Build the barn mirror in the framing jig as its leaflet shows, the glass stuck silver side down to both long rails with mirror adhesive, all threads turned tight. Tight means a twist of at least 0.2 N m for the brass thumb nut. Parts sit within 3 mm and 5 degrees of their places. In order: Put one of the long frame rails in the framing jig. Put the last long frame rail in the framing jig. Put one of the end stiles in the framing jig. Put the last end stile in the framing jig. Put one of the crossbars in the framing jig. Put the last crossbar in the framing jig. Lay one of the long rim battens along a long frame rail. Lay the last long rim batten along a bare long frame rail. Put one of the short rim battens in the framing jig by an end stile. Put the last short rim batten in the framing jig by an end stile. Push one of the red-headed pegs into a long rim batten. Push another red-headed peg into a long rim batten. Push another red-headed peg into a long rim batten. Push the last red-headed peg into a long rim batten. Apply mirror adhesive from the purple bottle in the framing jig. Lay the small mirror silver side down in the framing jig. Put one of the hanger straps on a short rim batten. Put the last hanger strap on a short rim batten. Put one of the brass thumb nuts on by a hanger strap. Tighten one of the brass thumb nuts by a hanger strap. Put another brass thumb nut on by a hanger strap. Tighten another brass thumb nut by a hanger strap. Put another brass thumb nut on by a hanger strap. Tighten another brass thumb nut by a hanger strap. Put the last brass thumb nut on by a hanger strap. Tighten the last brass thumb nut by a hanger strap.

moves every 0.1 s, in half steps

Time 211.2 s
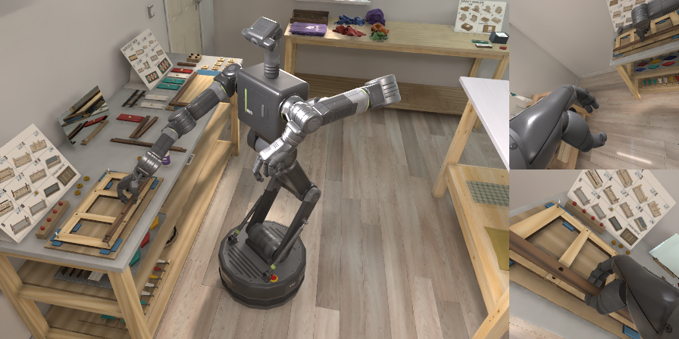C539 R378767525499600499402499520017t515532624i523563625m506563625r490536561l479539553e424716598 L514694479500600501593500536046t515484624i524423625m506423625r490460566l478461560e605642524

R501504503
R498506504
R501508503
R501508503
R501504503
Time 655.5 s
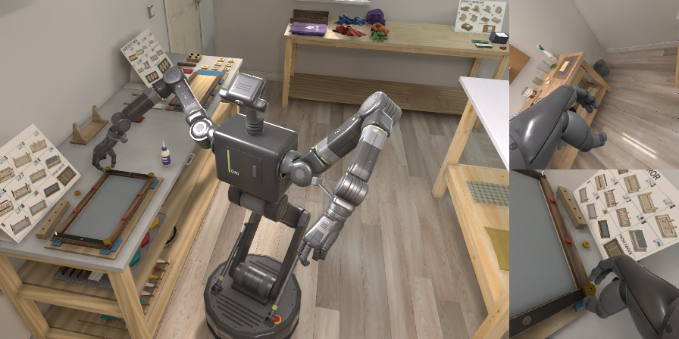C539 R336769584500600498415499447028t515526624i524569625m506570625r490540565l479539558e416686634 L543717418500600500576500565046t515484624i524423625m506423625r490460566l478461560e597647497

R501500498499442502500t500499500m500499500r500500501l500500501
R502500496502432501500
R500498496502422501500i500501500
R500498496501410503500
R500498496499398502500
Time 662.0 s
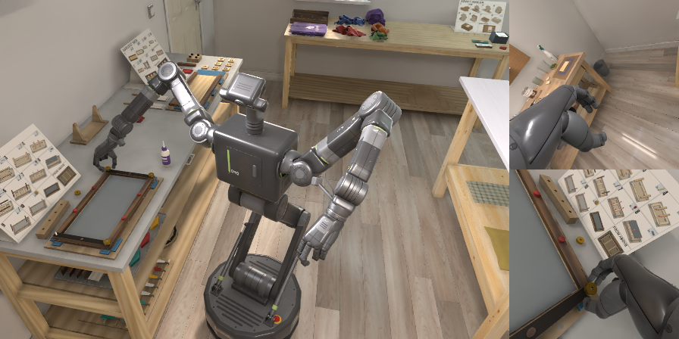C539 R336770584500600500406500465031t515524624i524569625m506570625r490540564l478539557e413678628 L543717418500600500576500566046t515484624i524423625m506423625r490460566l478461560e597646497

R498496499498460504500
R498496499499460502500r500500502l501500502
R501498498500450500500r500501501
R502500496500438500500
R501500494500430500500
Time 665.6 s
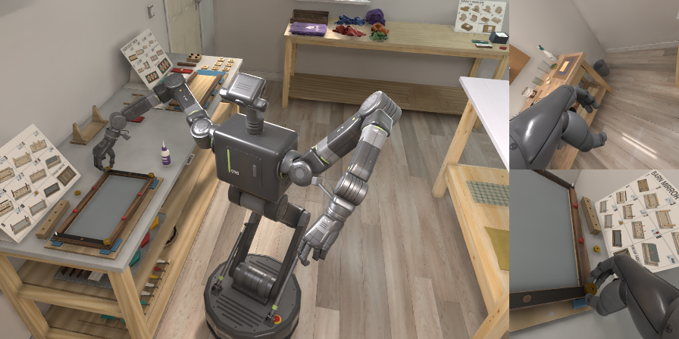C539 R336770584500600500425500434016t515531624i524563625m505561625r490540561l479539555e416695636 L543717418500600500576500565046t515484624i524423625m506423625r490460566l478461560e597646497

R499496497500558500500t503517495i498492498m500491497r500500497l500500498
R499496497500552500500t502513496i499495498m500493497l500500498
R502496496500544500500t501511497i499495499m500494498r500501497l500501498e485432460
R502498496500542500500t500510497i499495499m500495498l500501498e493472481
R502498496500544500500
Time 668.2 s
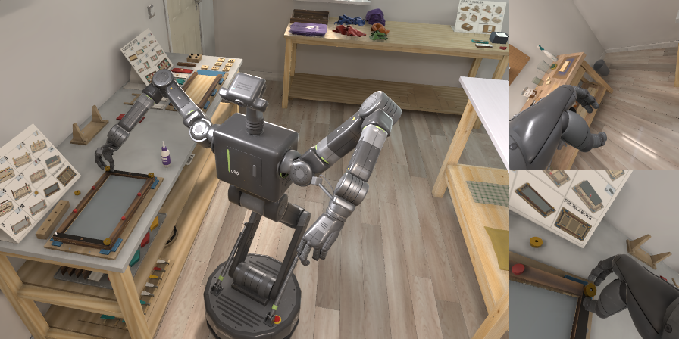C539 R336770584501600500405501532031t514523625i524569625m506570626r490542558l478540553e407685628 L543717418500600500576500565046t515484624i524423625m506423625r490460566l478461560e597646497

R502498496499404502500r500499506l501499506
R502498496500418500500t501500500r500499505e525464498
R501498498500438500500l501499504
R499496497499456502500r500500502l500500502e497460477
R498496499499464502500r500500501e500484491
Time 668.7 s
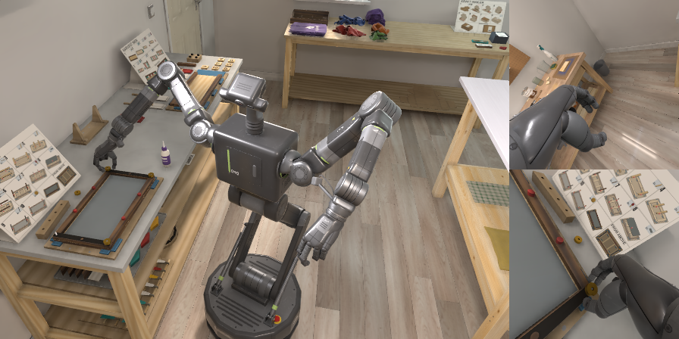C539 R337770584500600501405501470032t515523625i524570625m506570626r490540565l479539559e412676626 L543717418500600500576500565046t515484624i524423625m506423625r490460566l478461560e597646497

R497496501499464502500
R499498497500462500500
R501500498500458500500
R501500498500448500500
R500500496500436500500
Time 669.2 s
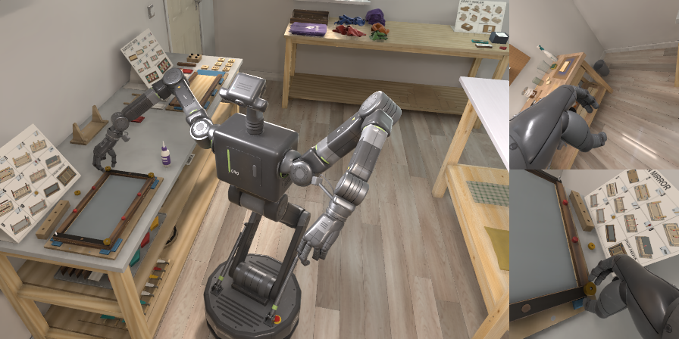C539 R336769585500600500424500435032t515523625i524570625m506570626r490540566l478539560e416691635 L543717418500600500576500565046t515484624i524423625m506423625r490460566l478461560e597647497

R501498494500428500500
R500498496502412501500
R499498497502398501500
R499498497500390500500
R501498498500390500500
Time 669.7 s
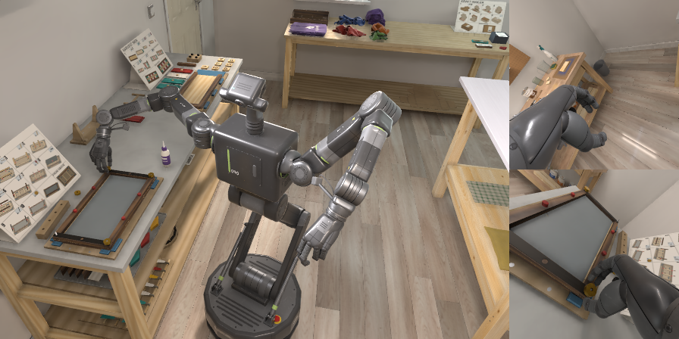C539 R336769584499600499496499400032t515523625i524570625m506570626r490540566l478539560e405709632 L543717418500600500576500566046t515484624i524423625m506423625r490460566l478461560e597647496

R501498498502388501500
R501500498502396501500
R501498498503434499500
hold
hold
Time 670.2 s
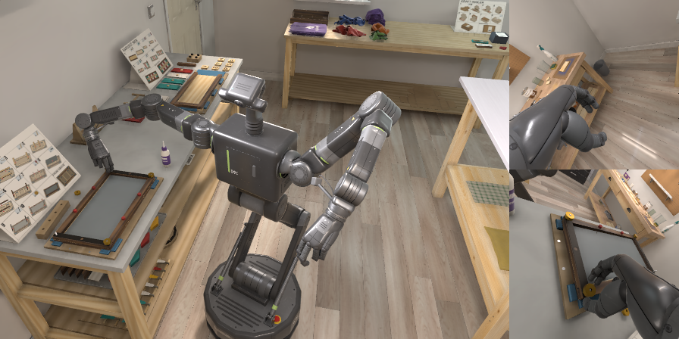C539 R336769584500600498561499421032t515523625i524570625m506570626r490540566l478539560e391711619 L543717418500600500576500565046t515484624i524423625m506423625r490460566l478461560e597647497

hold
R501500498
hold
R500500496t500506500i500495500m501494500
R500502496502502501500
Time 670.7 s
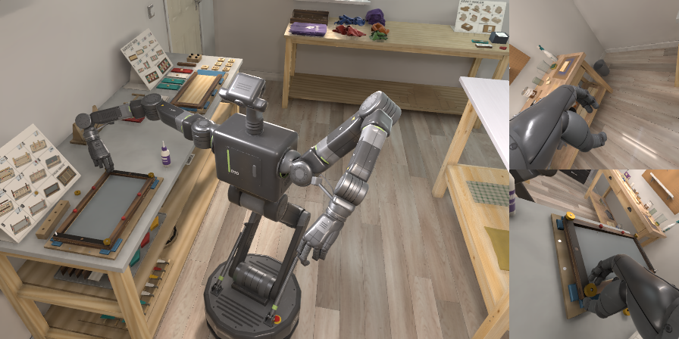C539 R336769584500600499561499421031t515523625i524569625m506570626r490540566l478539560e391711619 L543717418500600500576500565046t515484624i524423625m506423625r490460566l478461560e597647497

R499502497504506500500t500505500i500495500m500494500
R499500497503514499500t500504499i499499500m500498499
R501498498500540500500t501514496i499494498m499494497r500500498l501500498
R501498498500576500500t502525491i498488496m499489495r500500497
R503496499500600500500t504529488i498486495m499487494r500500497l501500497
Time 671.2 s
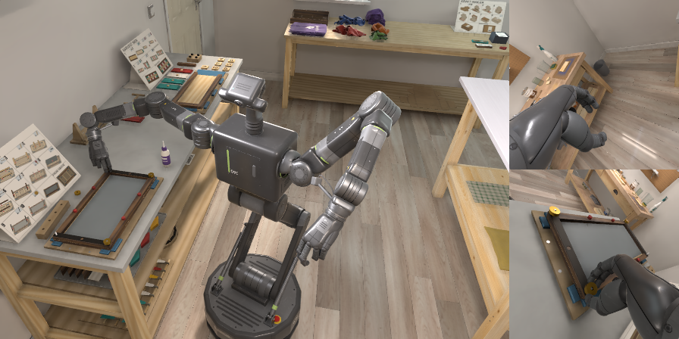C539 R336770584500600501543501410017t514531624i524564625m506563624r490540565l479539559e396710624 L543717418500600500576500565046t515484624i524423625m506423625r490460566l478461560e597647497

R503496497499608502500r500500497
R502496496499610502500t505527489i498485495r500500497l501500497
R502496496500610500500t505525490i498486495m500488495r500500497
R500496496500598500500t505523492i498487496m500489496r500500497l500500498
R500496496499580502500t504520493i498489497m500491497r500501497l500500498
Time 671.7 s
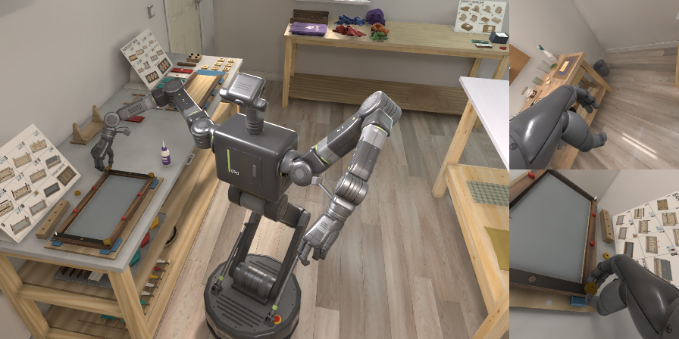C539 R336770584501600501450502413016t514532624i524564625m506562624r490540560l480539555e413700636 L543717418500600500576500566046t515484624i524423625m506423625r490460566l478461560e597647496

R500496496499566502500t504518494i498490497m500492497l500501498
R500496496501560503500t503514496i499493498m500494498r500501498l500501498
R500496496501554503500t503512496i499494498m500495498e486408458
R500496496500546500500t502511497m500497498r499501499l500501499
R500496496498540499500
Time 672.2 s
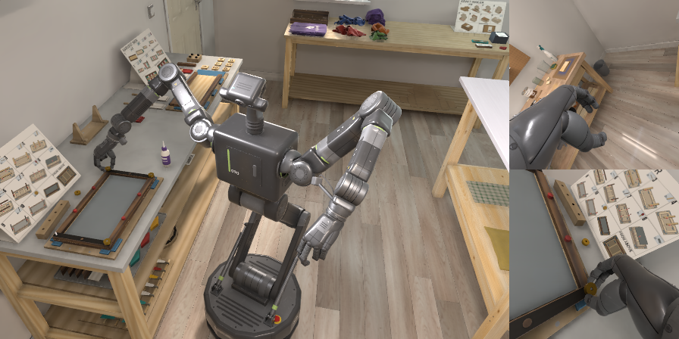C539 R336770584500600501411501453017t515530624i524564625m506561625r490541557l479540552e412678628 L543717418500600500576500565046t515484624i524423625m506423625r490460566l478461560e597646496

R502498496498538499500t503514496i499493498m500495498r499501499l500501499
R502496496498538499500t504518495i499492498m500493498r500502499
R500496496500544500500t505520493i498491497m500492497
R500498496500566500500t504519494r500501500
R498498495500588500500t504516495i498491497m500493497
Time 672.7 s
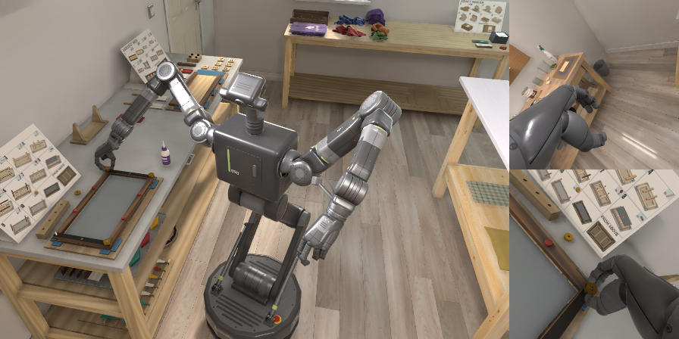C539 R336770584501600500400501497016t514531624i523564625m506561625r490543556l478541551e410678627 L543717418500600500576500565046t515484624i524423625m506423625r490460566l478461560e597646497

R498496495502602501500
R498496495502608501500t504515496i499492498m500494498
R497496497502612501500
R497496497500608500500i499493498m500495498
R500496496501574498500t504514496i499495498m500496498
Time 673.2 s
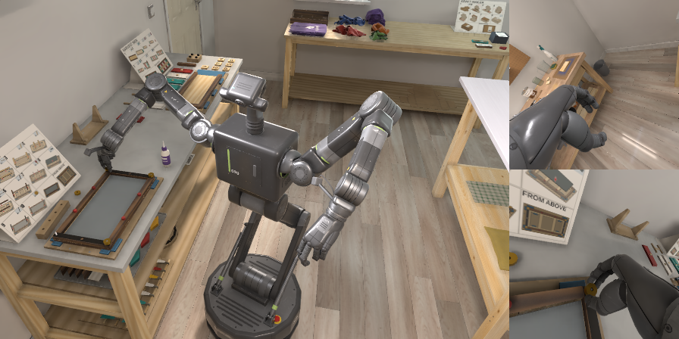C539 R336770584500600499440501580017t513530624i523562625m506561625r490543556l478541551e396690621 L543717418500600500576500565046t515484624i524423625m506423625r490460566l478461560e597646496

R499496497501532498500t505513496
Rt505511497i500496499m500496498
R499496497t505512497i500495499
R501498498500500500500t505515495i499494498m500495497
R499498497i499493498m500494498
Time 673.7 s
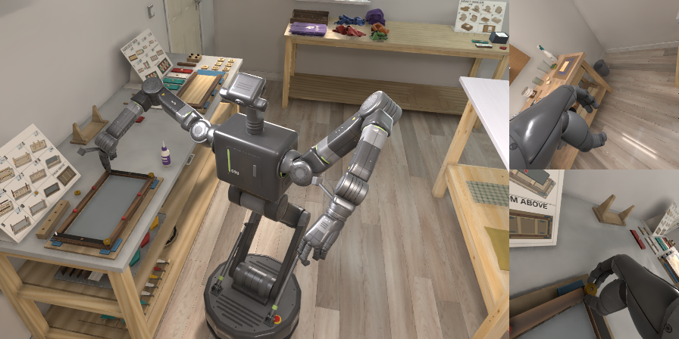C539 R336770584500600499451501587017t514530624i524563625m506562624r490543556l478541551e394692619 L543717418500600500576500565046t515484624i524423625m506423625r490460566l478461560e597646497

Rt505516496i499492498m500493498
hold
Rt504515496m500494498
Rt502507498i499497499m500497499
R497496497501498498500t500500499i500501500m500501500
R497496497501492498500t500499500
R497498497500488500500t500499500i500502500m500502500
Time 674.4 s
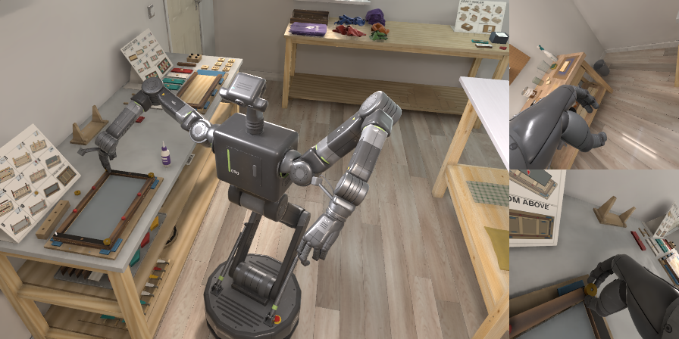C539 R336770584500600499449500586020t514528624i524564625m506563625r490543556l478541551e394692619 L543717418500600500576500565046t515484624i524423625m506423625r490460566l478461560e597646497

R501498498500462500500t501499500i500503500m500502500
R501498498500424500500t501498500i500504500m500503500
R503498499500398500500t501496500i500504500m500506500r500500503l501498502
R503498499500390500500r500498506l500498505
R503498499500394500500i500502500r500496505l500499504
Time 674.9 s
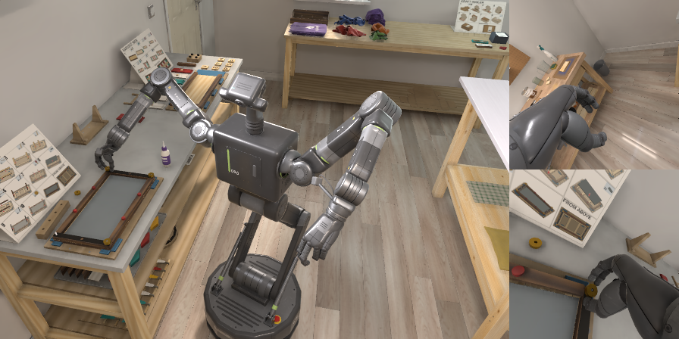C539 R336770584500600500406500534030t515524624i524569625m506569625r490543559l479540553e406682625 L543717418500600500576500565046t515484624i524423625m506423625r490460566l478461560e597646497

R503498497500402500500r500498505l500501504
R501498498497414501500r500501503l501500504
R498498499497440501500r500501503l501499503
R498496499499464502500r500500502l500499502
R498496499501474503500e495478482
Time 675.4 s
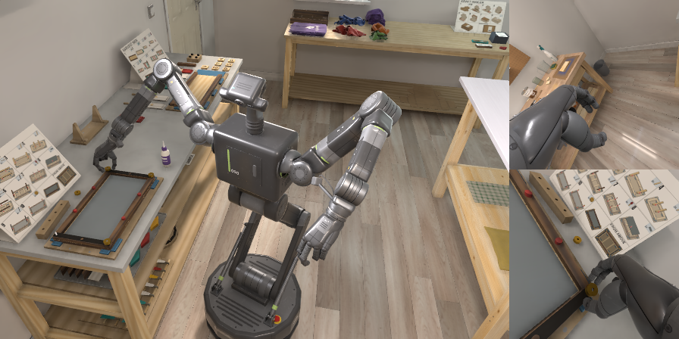C539 R336770584500600499405500470032t515523624i524570625m506570625r490541565l479539559e410671622 L543717418500600500576500566046t515484624i524423625m506423625r490460566l478461560e597646496

R497496501499476502500l500500501e510518518
R500498500500476500500
R501500498500474500500
R501500498500472500500
R500500496500472500500
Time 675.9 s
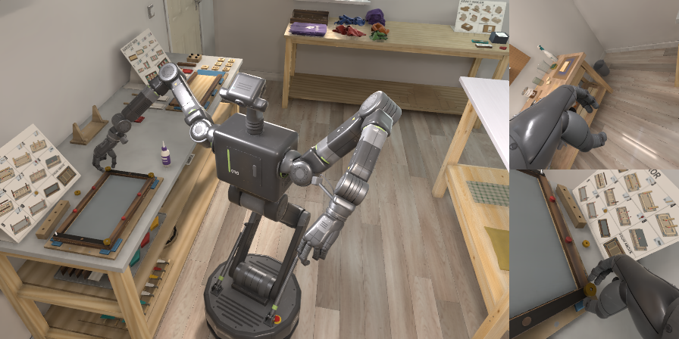C539 R336770584499600499413499451032t515523624i524570625m506570625r490541566l478539560e414681631 L543717418500600500576500565046t515484624i524423625m506423625r490460566l478461560e597646497

R500500496500462500500
R499498497502444501500
R501498498502432501500
R501498498500422500500
R500498496500406500500
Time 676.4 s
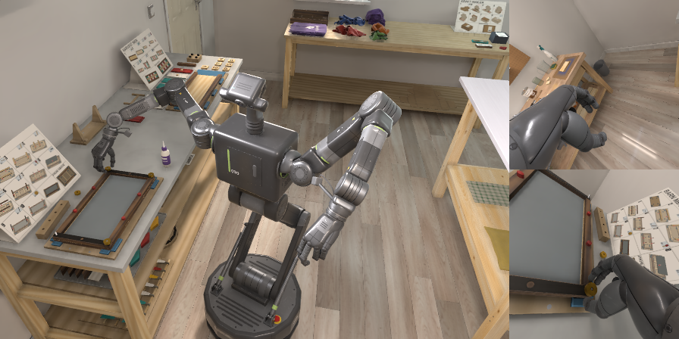C539 R336770584500600499451499413032t515523624i524570625m506570625r490541566l478539560e414703636 L543717418500600500576500565046t515484624i524423625m506423625r490460566l478461560e597646497

R500498496501394503500
R499498497501390503500
R501500498502388501500
R501498498502388501500
R501498498502412501500
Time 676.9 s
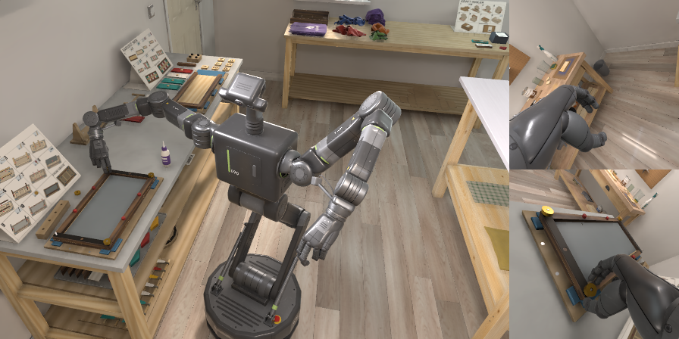C539 R336770584499600498545498411032t515523624i524570625m506570625r490541566l478539560e394711623 L543717418500600500576500566046t515484624i524423625m506423625r490460566l478461560e597646497

R501498498503454499500
hold
hold
hold
R499500497
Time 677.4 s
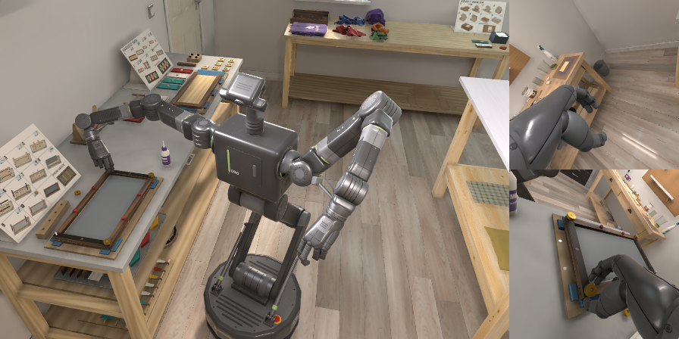C539 R336770584500600498562499422032t515523624i524570625m506570625r490541566l478539560e390711618 L543717418500600500576500565046t515484624i524423625m506423625r490460566l478461560e597647497

Rt500503500i500497500m500497500
R499498497502504501500t500505500i500495500m500495500
R501498498504508500500t500505500i500495500m500495500
R501498498504514500500t500504500i500495500m500495500
R501498498502524501500i499498500m500498500
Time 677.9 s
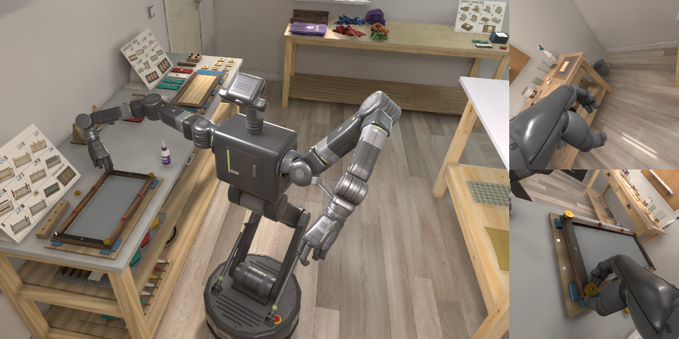C539 R336770584500600501557500418021t515528624i524565626m506565625r490541566l478539560e391711619 L543717418500600500576500566046t515484624i524423625m506423625r490460566l478461560e597647497

R501498498500556500500t501513496i499493498m500494497r500500499l501500498
R501500498500590500500t503525491i498488496m499489495r500500497
R503498499500606500500t504528488i498486495m499488494l501500497
R503496497499610502500t504525490r500500497
R502496496499608502500i498485495m500488495r500500497l501500497
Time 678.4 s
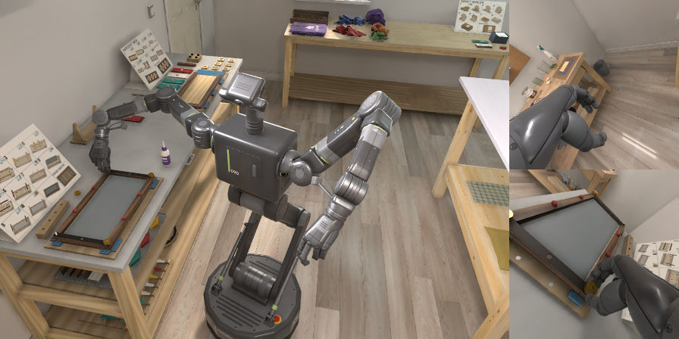C539 R336770584501600501485501401015t513532623i524564625m505562624r490541563l479539557e407708633 L543717418500600500576500565046t515484624i524423625m506423625r490460566l478461560e597647497

R502496496499604502500t505523492i498486496m500489496r500500497
R500496496499590502500t505521493i498487496m500490497r500500497l500500498
R500496496499570502500t505518494i498490497m500492497r500501497l500500498
R499498497500560500500t504515496i498492498m500494498l500501498
R499498497500556500500t503509498i498495499m500497499r500501498l500501498
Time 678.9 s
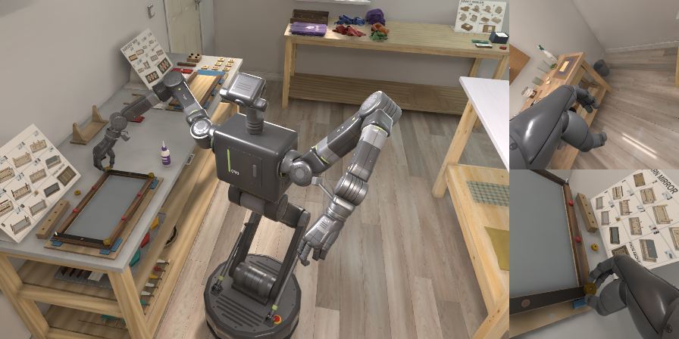C539 R336770584501600500421501438016t514531624i524563625m506561625r490541558l479539553e415690634 L543717418500600500576500565046t515484624i524423625m506423625r490460566l478461560e597646496

R500496496499550502500t502506499i499497499m500499500e482408452
R502498496500544500500t502505499i499497499m500501500r499501499l500501500e483426455
R503498495500540500500t502504499i499498499r499501501l500501501e488462473
R502498496500540500500r500500502l500500502
R500498496500540500500t503507498i499496499m500498499
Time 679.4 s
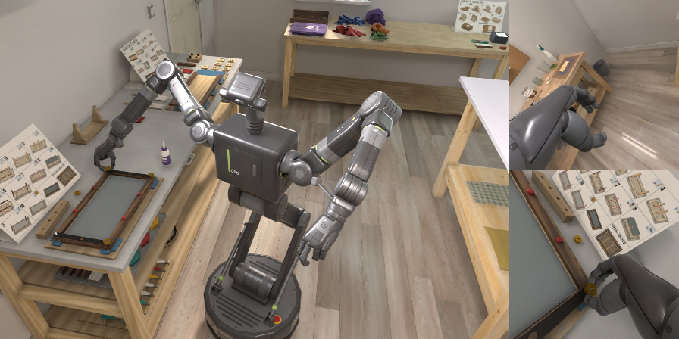C539 R336770584501600501404501473019t514530624i523564625m506563625r490542558l478541553e411675626 L543717418500600500576500565046t515484624i524423625m506423625r490460566l478461560e597646497

R499500497500558500500t503511497i499493498m500495498r500501500l501500500
R500498496500584500500t503517495i499490497m500493497r500501499l500501499
R497498497500600500500t504520494i499489497m500492497r500501498l500501498
R497498497500608500500
R497496497502612501500r500500498
